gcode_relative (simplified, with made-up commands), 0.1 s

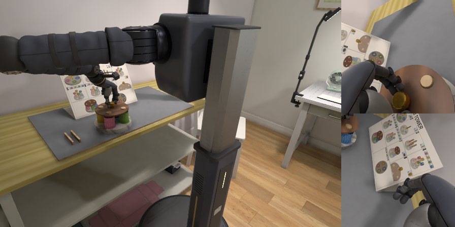R 495 -198 248, 0 0 -100, 52 86 0, 54, tips 15 12 125, 24 81 125, 7 82 126, -10 40 66, -22 40 59. L 381 189 131, 0 0 -100, -56 83 0, 33, tips 15 -23 125, 24 -71 125, 7 -71 125, -10 -40 66, -22 -40 59. Base. Camera -491 569 550, 67 -59 -45, -64 -77 4

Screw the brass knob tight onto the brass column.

T1 G91 G1 X0.0 Y0.0 Z0.0 A0.0 B0.0 C0.0 S54.4
T2 G91 G1 X-0.5 Y0.5 Z0.7 A0.2 B0.2 C5.8 S23.2
T2 M100 (thumb) 0.0 -1.0 0.0
